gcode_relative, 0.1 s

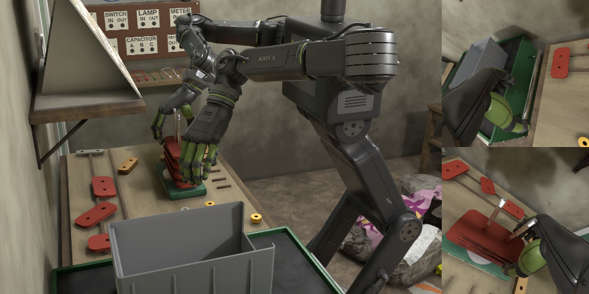R 457 -38 126, 2 8 -100, 100 2 2, 66, tips 15 6 124, 21 87 126, 4 87 125, -13 87 122, -27 89 109. L 472 291 185, -1 0 -100, -76 -64 1, 78, tips 15 0 124, 21 -93 125, 4 -93 125, -12 -94 121, -27 -94 107. Base. Camera 701 1181 630, -27 -88 -40, -95 30 -1

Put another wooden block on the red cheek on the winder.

T1 G91 G1 X-0.4 Y-5.3 Z8.2 A-0.3 B-0.1 C0.0 S66.0
T2 G91 G1 X0.0 Y0.0 Z0.0 A0.0 B0.0 C0.0 S78.6
